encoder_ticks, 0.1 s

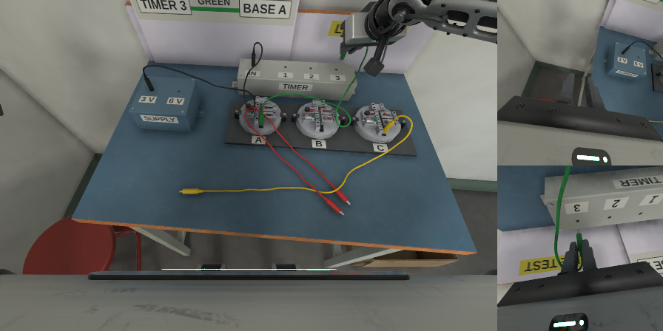R joints 89 47 -98 88 -118 52 -133, 623 -245 129, 61 5 -79, -9 100 0, 10. L joints -20 40 51 138 -119 87 1, 352 420 199, 74 0 -67, -4 -100 -4, 22. Torso joints 395. Base. Head 0 60. Camera 106 0 451, 50 0 -87, 0 -100 0
3055,2583,929,3047,703,2635,539,10,1819,2504,2633,3622,694,3040,2065,22,395,0,0,2048,2048,2734

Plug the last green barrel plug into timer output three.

3052,2580,929,3041,702,2633,539,0,1819,2504,2633,3622,694,3040,2065,22,395,0,0,2048,2047,2732
